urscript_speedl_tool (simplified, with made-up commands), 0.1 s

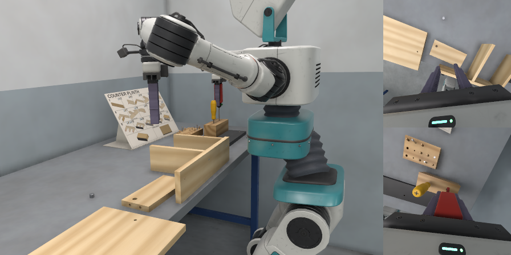R 144 251 1760, 0 100 0, 28 0 96, 42. L -114 171 926, 0 100 0, -6 0 100, 44. Base. Camera 420, -1 21 98, 100 3 0

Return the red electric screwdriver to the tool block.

right: speedl(in_tool([0.000, 0.000, 0.000, 0.00, 0.00, 0.00]), a=5)
right: rq_move(192)
left: speedl(in_tool([0.000, 0.000, 0.000, 0.00, 0.00, 0.00]), a=5)
left: rq_move(168)
set_base([0.000, 0.000, 0.00])
